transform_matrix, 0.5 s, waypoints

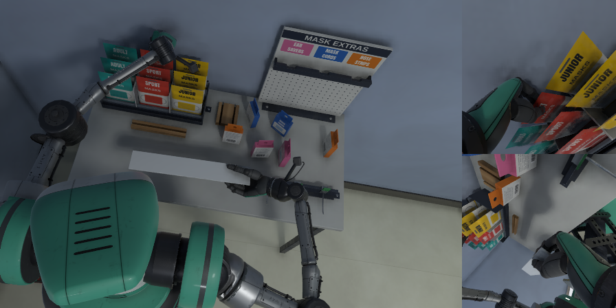R 364 -248 990, 23 96 19, 10 17 -98, 0, tips 18 42 123, 21 55 125, 4 54 124, -12 52 121, -27 54 109. L 715 34 1010, 8 35 -93, -99 17 -2, 0, tips 15 -41 124, 21 -54 126, 5 -53 125, -13 -51 122, -28 -50 109. Base. Camera -65 -170 2043, 41 -7 -91, 12 -98 13
right matrix: 0.969 0.098 0.226 0.364 -0.240 0.172 0.955 -0.248 0.055 -0.980 0.190 0.990; gripper: 0.000; thumb: 0.018 0.042 0.123; index: 0.021 0.055 0.125; middle: 0.004 0.054 0.124; ring: -0.012 0.052 0.121; little: -0.027 0.054 0.109
left matrix: -0.148 -0.986 0.077 0.715 -0.920 0.166 0.354 0.034 -0.362 -0.019 -0.932 1.010; gripper: 0.000; thumb: 0.015 -0.041 0.124; index: 0.021 -0.054 0.126; middle: 0.005 -0.053 0.125; ring: -0.013 -0.051 0.122; little: -0.028 -0.050 0.109
base: 0.000 0.000 0.000

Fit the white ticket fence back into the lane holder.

right matrix: 0.968 0.101 0.228 0.413 -0.244 0.184 0.952 -0.237 0.054 -0.978 0.203 1.007; thumb: 0.017 0.069 0.109; index: 0.019 0.037 0.116; middle: 0.005 0.051 0.123; ring: -0.012 0.049 0.120; little: -0.027 0.053 0.109
left matrix: -0.144 -0.987 0.069 0.712 -0.921 0.159 0.355 0.034 -0.362 -0.013 -0.932 1.011; gripper: 0.003; thumb: 0.015 -0.038 0.124; index: 0.021 -0.057 0.126; middle: 0.004 -0.056 0.125; ring: -0.013 -0.054 0.122; little: -0.028 -0.054 0.109
